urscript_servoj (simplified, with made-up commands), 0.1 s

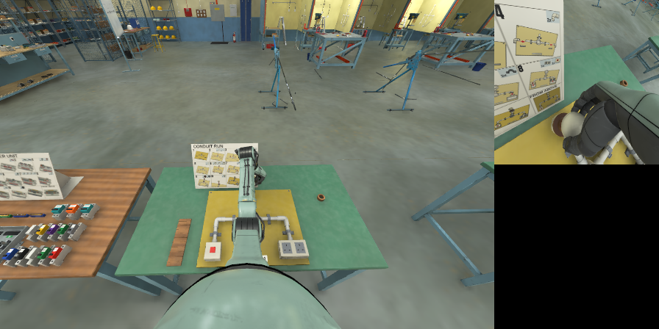R joints 0 36 72 -15 -99 59, 724 -24 127, -14 31 -94, 44 -83 -34, 50, tips 19 17 149, 31 85 150, 8 86 150, -13 51 68. Torso joints 780. Base. Head 0 45. Camera 111 0 891, 71 0 -71, 0 -100 0
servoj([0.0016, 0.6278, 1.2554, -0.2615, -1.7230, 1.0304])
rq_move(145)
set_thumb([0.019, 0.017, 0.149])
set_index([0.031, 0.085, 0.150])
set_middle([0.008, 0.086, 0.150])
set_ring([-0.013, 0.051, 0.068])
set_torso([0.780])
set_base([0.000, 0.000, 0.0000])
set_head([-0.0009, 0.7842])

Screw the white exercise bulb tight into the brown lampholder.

servoj([-0.0176, 0.6598, 1.1957, -0.3023, -1.8071, 1.3709])
rq_move(177)
set_thumb([0.020, 0.031, 0.148])
set_index([0.030, 0.079, 0.149])
set_middle([0.008, 0.079, 0.148])
set_base([0.000, 0.000, 0.0001])
